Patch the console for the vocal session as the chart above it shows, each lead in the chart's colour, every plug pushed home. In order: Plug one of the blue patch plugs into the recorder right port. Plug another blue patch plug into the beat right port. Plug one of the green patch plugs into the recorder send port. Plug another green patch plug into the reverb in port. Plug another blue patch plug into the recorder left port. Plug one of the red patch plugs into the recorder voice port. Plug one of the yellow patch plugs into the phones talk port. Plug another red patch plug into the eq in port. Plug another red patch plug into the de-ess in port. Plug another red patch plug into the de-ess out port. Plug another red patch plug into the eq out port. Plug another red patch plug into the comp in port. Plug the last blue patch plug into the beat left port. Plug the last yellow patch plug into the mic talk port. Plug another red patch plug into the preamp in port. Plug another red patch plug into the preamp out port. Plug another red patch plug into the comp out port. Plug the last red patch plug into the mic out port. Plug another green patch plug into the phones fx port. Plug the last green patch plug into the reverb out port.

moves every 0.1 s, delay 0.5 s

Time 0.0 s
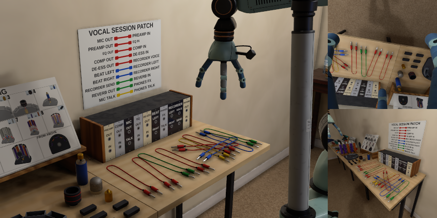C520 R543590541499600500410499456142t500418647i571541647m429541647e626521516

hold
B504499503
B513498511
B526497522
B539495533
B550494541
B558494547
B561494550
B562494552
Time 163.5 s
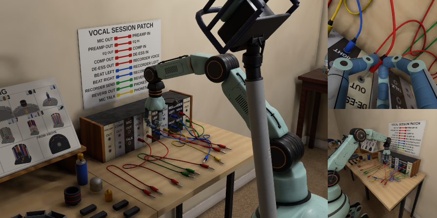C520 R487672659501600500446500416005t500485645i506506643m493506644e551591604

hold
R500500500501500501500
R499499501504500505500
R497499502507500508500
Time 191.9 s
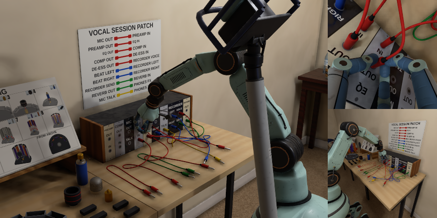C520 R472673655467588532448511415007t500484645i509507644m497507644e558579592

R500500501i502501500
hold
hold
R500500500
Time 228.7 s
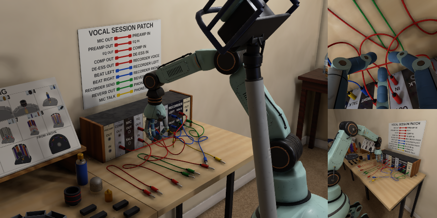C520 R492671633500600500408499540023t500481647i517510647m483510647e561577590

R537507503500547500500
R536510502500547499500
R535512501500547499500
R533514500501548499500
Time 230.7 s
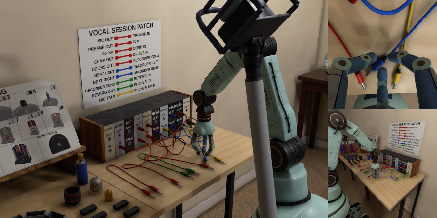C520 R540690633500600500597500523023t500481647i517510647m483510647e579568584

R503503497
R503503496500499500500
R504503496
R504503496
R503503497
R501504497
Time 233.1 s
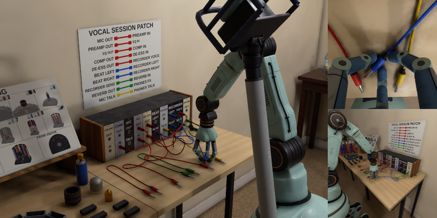C520 R543696629500600500597500524023t500481647i517510647m483509647e579568584

Rt500530480i469480472m530480473
Rt500526484i479482481m518483484
Rt500521488i485484488m512485490
Ri486484488m511484490
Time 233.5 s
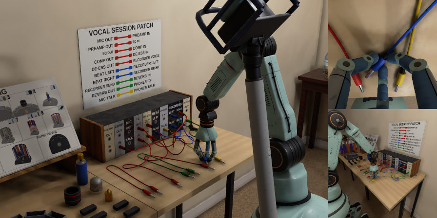C520 R543696629500600500597500524015t500484647i513508647m487508647e579568584

Rt500522487i486483487
hold
Rm510483489
R500498500t500523486i486483487m509483490
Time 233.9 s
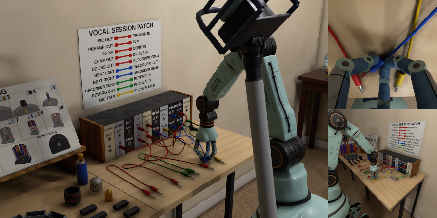C520 R543696629500600500597500524006t500486646i507508643m495508643e579568584

R500496500
R500494500
R500492500500499500500t500524485i487482488m508482490
R499489501500496500500
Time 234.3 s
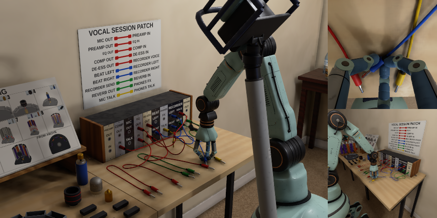C520 R543696629500600500597500524006t500486646i507507644m495507643e579568584

R499486501500492500500t500525484m507482491
R499484501500485500500
R498482502500476500500
R496479504500467500500t500528482i487481487m508481490
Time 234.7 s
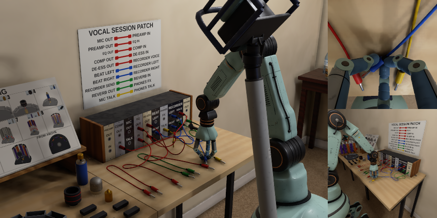C520 R543694629500600500597500524006t500486646i507507644m495507643e580567583

R494477505500460500500t500530479i484479484m511479487
R492476507499456499500t500533476i481478480m514478484
R489476509499453499500t500531478i481477479m516476481
R487478511499453500500t500529480i481477480
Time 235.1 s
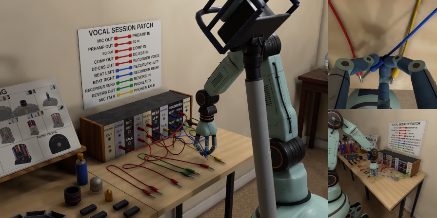C520 R542688629500600500591500540006t500485646i507507644m495507643e583566579

R486479512500453500500
R483481514500452500500
R482484516499452500500
R480487517499452500500i483477481m515476482
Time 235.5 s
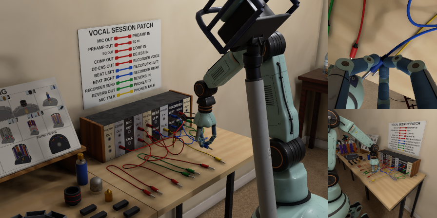C520 R539677632500600500551500586005t500487645i507507644m494507644e585565577

R480489517500453500500
R479491518500452500500
R479493518500452500500t500530479i484477481m514475482
R478495519500452500500
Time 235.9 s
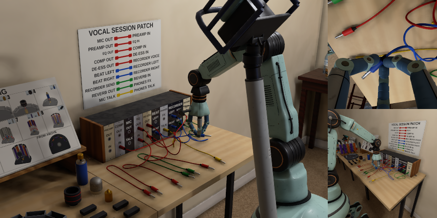C520 R532668638500600500482500598005t500486645i506506644m494507644e582566580

R478498518499453500500
R477500519499452500500i485476482m513475483
R477502519500452501500
R478504518500452501500
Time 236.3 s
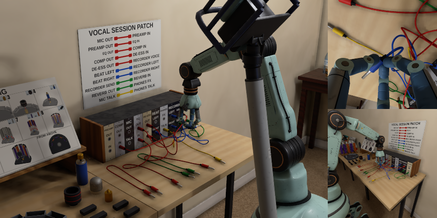C520 R524664645500600500421500562005t500486645i506506644m494507644e577569586

R480506518500453501500i486476483m512474484
R482508517500455500500
R484509515500461500500
R486510512500469501500
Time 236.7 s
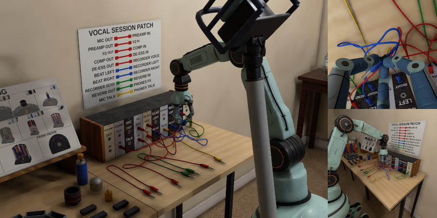C520 R514663654501600500400501495005t500486645i506506644m494507644e569575594

R488509511500477501500
R490508509501486500500
R492508507501493500500
R494507505500497501500t500530478i487475483m511475483
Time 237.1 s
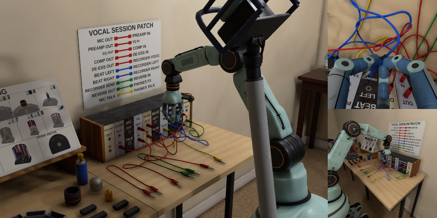C520 R505666661501600500426500433005t500486645i506506644m494507644e562582601

R496505504
R498503503
R499502502t500530480i488477485m510476485
R499501501t500525485i493481490m506480490
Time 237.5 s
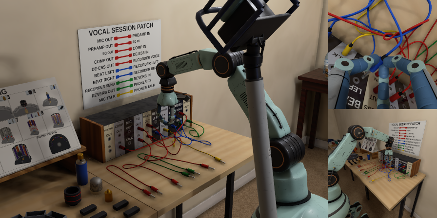C520 R500670665501600500449500414005t500486645i506506644m494506644e558586605

Rt500523486i494482491m504481491
hold
Rt500526483
R500500500500501500500t500528482
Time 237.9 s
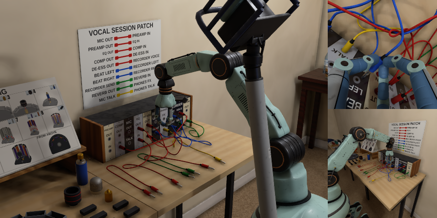C520 R499672667500600500451500413005t500486645i506506644m494506644e557588606

R498500502500503499500
R496501504500504499500t500526483
R495501504500503500500
R496501504500502500500
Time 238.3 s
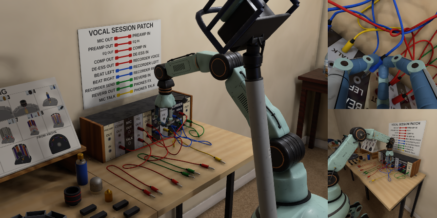C520 R499672667500600500451500413005t500485645i507506644m494506644e557588606

R496500504
R496500504
R496500504502500502500
R497501503504500504500
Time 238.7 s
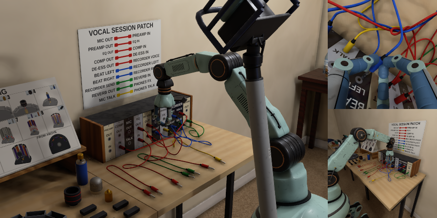C520 R498672668501600500447500415005t500485645i507506644m493506644e556590607

R498500502503500504500
hold
Rt500527482m505481491
hold
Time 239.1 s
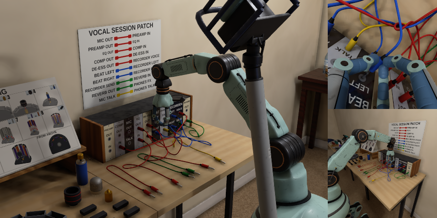C520 R496672670501600500446500416005t500485645i507506644m493506644e555591608

hold
R499499501504500504500
R498499502508500508500
R497498502509500510500t500528481i491481489m507480489
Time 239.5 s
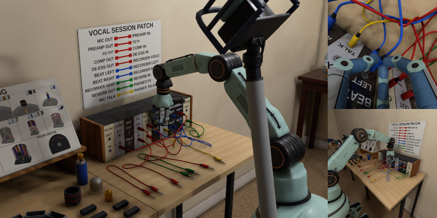C520 R495672671496600503446501416005t500486645i507506644m493506644e556590608

R496499503509500510500t500526484i491483490m508482490
R497499503507500507500t500511495i495494496m504494496
Rt500497502i500500499m500501500
Rt500494502i502501500m498501500
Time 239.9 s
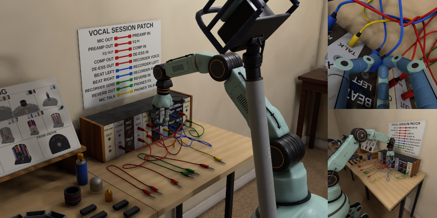C520 R495672671493599507446502416005t500486645i507506644m493506644e558587605

Ri501500499
hold
Rt500499500m499501500
R500502500504498503500
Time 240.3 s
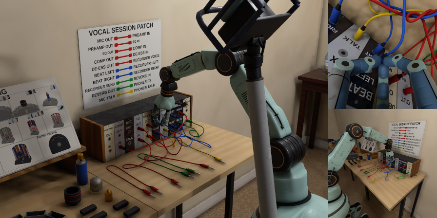C520 R494671672482597518445505416004t500489643i508507645m493506644e562582601

R502504499510495508500
R503504498512496510500
R503504498510499510500
R501503499506500507500
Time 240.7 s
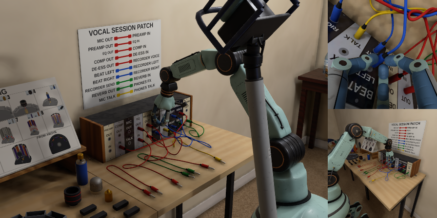C520 R493671672482597518446505416011t500483645i510507644m491507645e561582602

hold
R500501500t500501499i500498500
Rt500497501i506500503m498498502
Rm499498502
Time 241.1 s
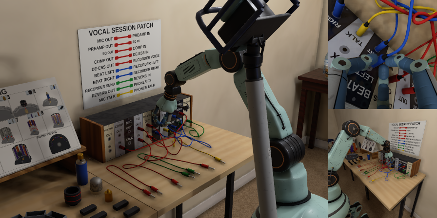C520 R494672672470591529449511415012t500483645i509508644m491508644e567577596

hold
Rt500498501m503498501
Rt500502499i496497498m503497498
Rt500514494i481489489m517490488
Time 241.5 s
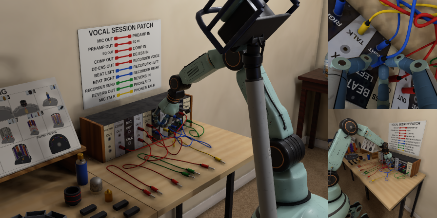C520 R494673672466588533448511415012t500482645i509508644m491508644e567576596

Rt500525486i470483477m528483475
Ri475485481m525485479
Rt500519490i481487486m517487487
Rm516486487
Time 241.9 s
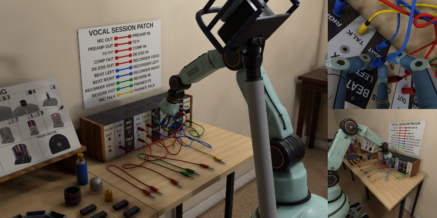C520 R494673672466588533448511415016t500479646i514508647m490506647e567576596

Rm515486487
R498500502
R497500503
R494500505t500521488i478485482m518483484
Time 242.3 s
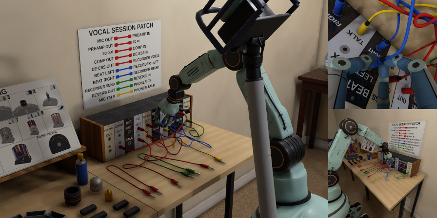C520 R494673672466588533448511415006t500483645i508506644m496505643e567576596

R492500508t500524485i475483478m520482480
R490500510t500527483i472481474m522480477
R489500511
R491501510t500525485i471482474m525482475
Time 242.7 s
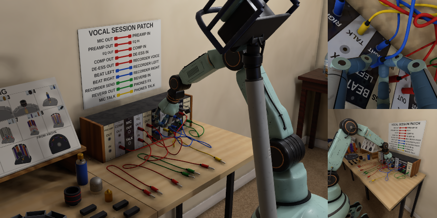C520 R494673672466588533448511415007t500483645i509506644m496505643e567577596

R495500506
hold
hold
R498500502
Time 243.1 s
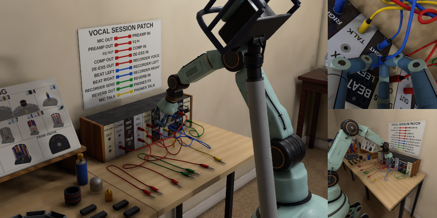C520 R492673674467589532448511415006t500484644i509506644m497505643e565578598

R500500500t500519490i477485482m519485483
Rt500507497i491495495m507494495
Rt500499500i501501500m500501500
Ri501501500m499501500
R500501501
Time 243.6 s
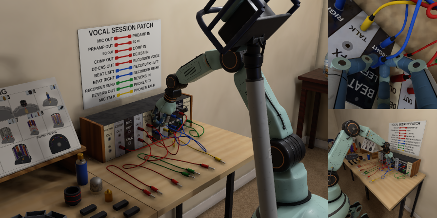C520 R491673675467589532448511415006t500484644i509507644m498506643e565578598

hold
hold
R500499500499500499500m501499499
R501497499498500497500i499498499
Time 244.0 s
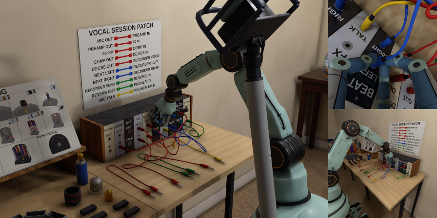C520 R491673675466588533448511415010t500482645i510508645m496507644e565578598

R503493498496500495500m501498499
R505489496493500493500
R508487494491503492500t500502500m501499500
R511487492490507492500t500502501i503501501m493503502
R515486489488515494500t500500502i505502502m490503503
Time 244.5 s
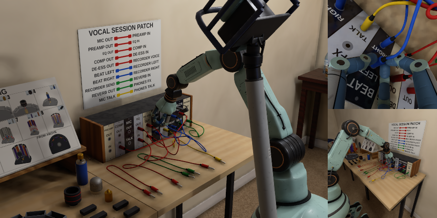C520 R491672675467589532448511415011t500482645i511509645m496508643e565578598

R519487486487523495500t500498502i505502502m490503503
R524489483487532495500t500497501i504502501m493502502
R527493481487539495500m496501501
R529497480489544495500
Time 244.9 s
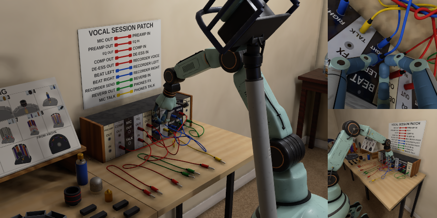C520 R494668672477595523446507416008t500483644i510507644m496506643e565579599

R530500480491546495500
R531504479494546496500m499500500
R531507479497545498500
R531510479498546499500
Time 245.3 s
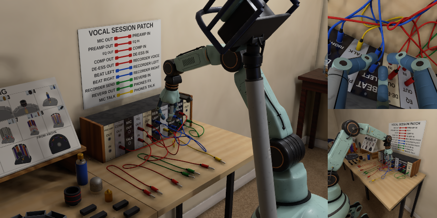C520 R504663665490599510418498442020t500482646i515509646m485510646e567577597

R530511479499546500500
R529514480500546500500
R528515480500546499500
R527517480500546499500
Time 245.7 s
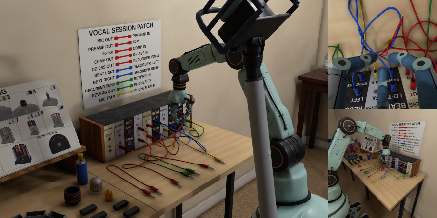C520 R517664656499600502400499507022t500481646i516510646m484510646e572572592

R527519481500546500500
R526520482500545500500
R523521483500545500500
R520522484500546500500
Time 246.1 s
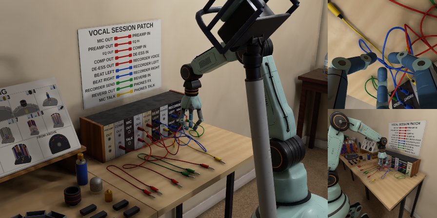C520 R530669647500600501427499569022t500481646i516510646m483510646e579568585

R518520486500545500500
R514518489500539500500
R511516491500534500500
R509514493500525500500
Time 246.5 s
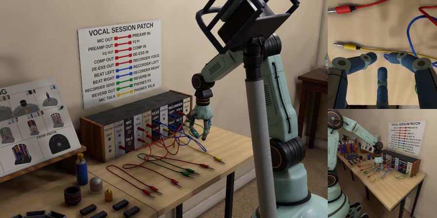C520 R541678639500600501488499599022t500481646i516510646m483510646e583566580

R506510495500516500500
R504507496500509500500
R502504497
R501502499
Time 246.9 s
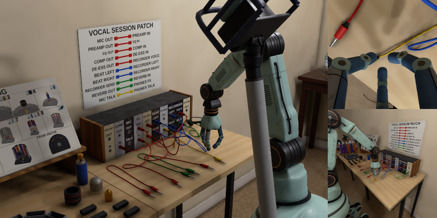C520 R548686633500600500549500587022t500481646i516510646m483510646e584565579

hold
hold
R506503499
R512507498
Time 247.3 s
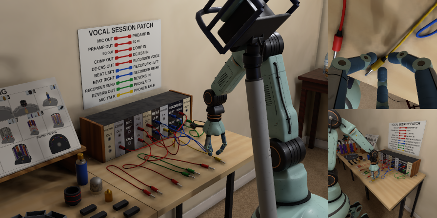C520 R551690631500600500567500574022t500481646i516510646m483510646e584566580

R511510497
R506511497
R502509498
R501506500
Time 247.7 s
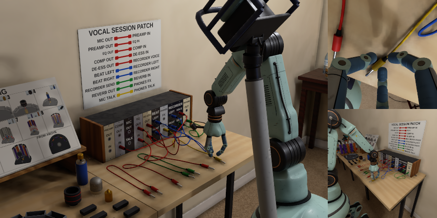C520 R551691631500600500567500575022t500481646i516510646m483510646e584566580

R500503500
hold
R500501500t500504500i497498500m504498500
hold
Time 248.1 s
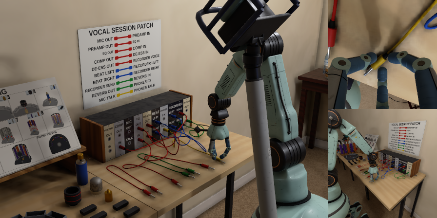C520 R555695630500600500567500575022t500481646i516510646m483510646e583566581

Rt500504500
Rt500501500i500499500m501499500
Rt500512494i487492492m514491492
Rt500522487i474484481m526484480
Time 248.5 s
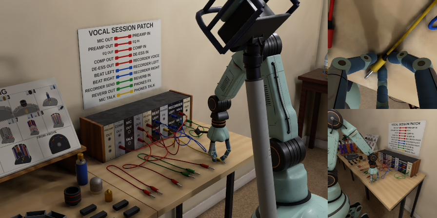C520 R555696630500600500567500575022t500481646i516510646m484510646e583566582

Rt500529481i468481473m532480472
Rt500529481i474482477m522482479
Rt500524485i481485484m514484487
Rt500520488i485486488m509485491
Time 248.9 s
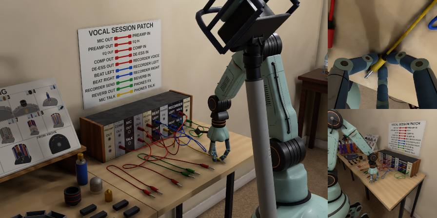C520 R555696630500600500567500575017t500483647i514509646m486509647e583566582

hold
Ri485485488m509484491
R500499500
R500496500
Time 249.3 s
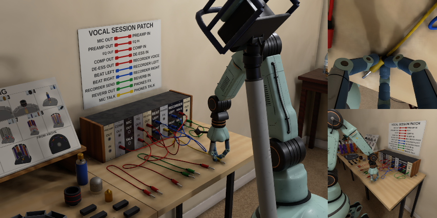C520 R555696630500600500567500575006t500485645i508507643m496507642e583566582

R500491500t500522487i486484488m508483491
R500487500500499500500
R498483501500495500500
R496479502500490500500
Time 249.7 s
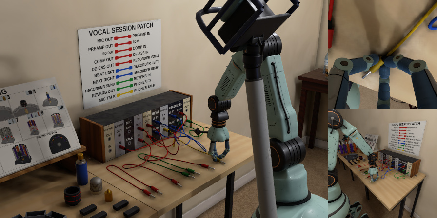C520 R555696630500600500567500575006t500485645i508507643m495507643e583566582

R493475502500482500500t500523486i487484488m506483491
R489473503500474500500
R480472504500465499500t501525484i486483487m507482490
R473473505499459499500t501528481i483482484m510480487
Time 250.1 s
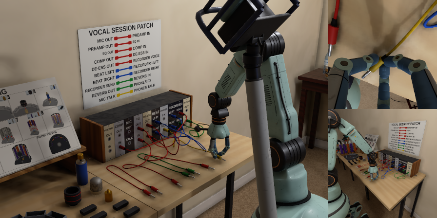C520 R555691630500600500564500577006t500485645i508507643m495507643e585565578

R466478505499456500500t501531478i480480480m513478484
R462482504499455500500t501532477i479479479m514477483
R459487503499455500500t501529479
R457490503499455500500t501528481i480479480
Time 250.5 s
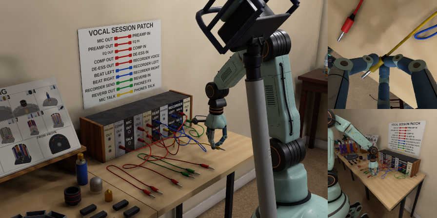C520 R549679631500600501530499595006t500485645i508507643m495507643e588564574

R456494502500455501500m513477484
R456496502500455501500
R457499501499455500500
R456501501499454500500t501529480i481479481m512477485
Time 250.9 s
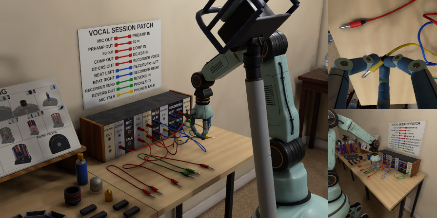C520 R533670633501600500464500593006t500485645i507506643m495507643e584565577

R456503501499455501500
R457504501500455501500
R457507501500454501500t501529480i482479482m511476485
R457509502500454501500
